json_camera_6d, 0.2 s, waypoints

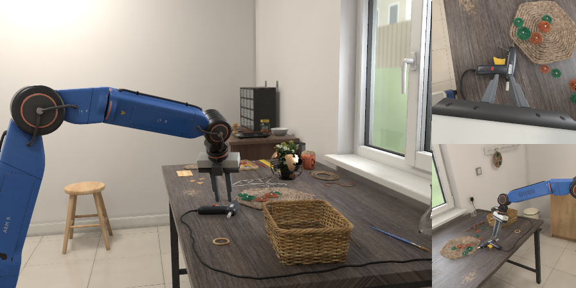R 26 177 1424, 12 84 54, 98 -2 -19, 30. Camera 462, -2 -99 -15
{"arm": {"position": [0.026, 0.177, 1.424], "rotation": [0.152, -0.548, 0.822, 0.981, -0.015, -0.192], "gripper": 0.030}}

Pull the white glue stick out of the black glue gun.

{"arm": {"position": [0.041, 0.185, 1.408], "rotation": [0.174, -0.423, 0.889, 0.981, 0.000, -0.192], "gripper": 0.030}}
